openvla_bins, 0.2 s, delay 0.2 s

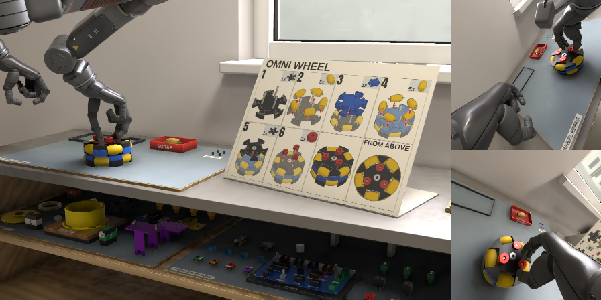R -283 -40 1432, 1 98 21, 83 -13 55, 31, tips 15 24 124, 24 70 126, 7 70 125, -10 40 66, -21 39 60. L -513 -113 1530, 1 98 22, -85 12 -51, 14, tips 17 -27 106, 17 -67 108, 6 -44 74, -10 -40 66, -21 -39 60. Base. Camera 361, -1 -98 -22

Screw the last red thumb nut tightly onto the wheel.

129 129 128 128 50 111 81 128 128 128 128 128 128 128 128 128 128 128 128 128 128 128 128 128 128 128 128 128 36 128 128 128 128 128 128 128 128 128 128 128 128 128 128 128 128 128 128
